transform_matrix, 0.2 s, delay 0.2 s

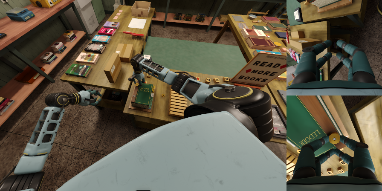R 540 -240 117, 0 0 -100, 96 29 0, 19, tips 19 -17 130, 19 18 131, -19 6 126, -19 -5 126. L 525 75 189, 27 -54 -80, -63 52 -57, 11, tips 19 13 131, 19 -14 131, -19 -14 131, -19 14 131. Base. Head -30 60. Camera 112 -33 739, 43 -25 -87, -50 -87 0
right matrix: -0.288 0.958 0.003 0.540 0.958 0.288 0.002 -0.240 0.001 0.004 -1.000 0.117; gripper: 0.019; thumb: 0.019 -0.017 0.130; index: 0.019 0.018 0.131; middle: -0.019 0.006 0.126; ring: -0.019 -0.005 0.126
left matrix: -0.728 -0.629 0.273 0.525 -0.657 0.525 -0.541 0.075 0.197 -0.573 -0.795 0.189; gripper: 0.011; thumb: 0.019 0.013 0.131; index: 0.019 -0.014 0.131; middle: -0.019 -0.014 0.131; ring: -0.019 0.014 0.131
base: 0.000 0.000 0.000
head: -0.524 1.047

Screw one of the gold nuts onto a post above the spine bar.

right matrix: -0.141 0.990 0.003 0.538 0.990 0.141 0.002 -0.241 0.001 0.003 -1.000 0.118; gripper: 0.005; thumb: 0.019 0.003 0.121; index: 0.019 -0.014 0.114; middle: -0.019 -0.010 0.117; ring: -0.019 0.011 0.117
left matrix: -0.727 -0.630 0.273 0.525 -0.657 0.525 -0.541 0.074 0.197 -0.573 -0.795 0.188; thumb: 0.019 0.014 0.131
